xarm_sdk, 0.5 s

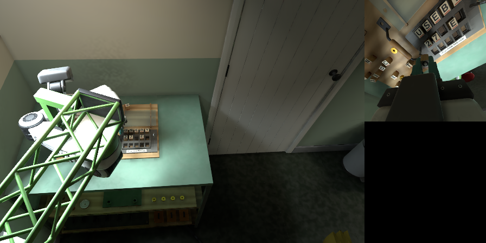R 647 140 133, 0 0 -100, -12 -99 0, 19. Base. Camera -30 -364 1266, 59 14 -79, 31 -95 6
arm.set_servo_cartesian([646.7, 140.3, 132.6, 179.9, 0.0, -6.9])
arm.set_gripper_position(170)
base.move(0.0, 0.0, 0.0)

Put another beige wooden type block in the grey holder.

arm.set_servo_cartesian([637.2, 77.7, 99.7, 179.9, 0.3, 22.3])
arm.set_gripper_position(0)
base.move(-0.1, 0.2, 0.0)
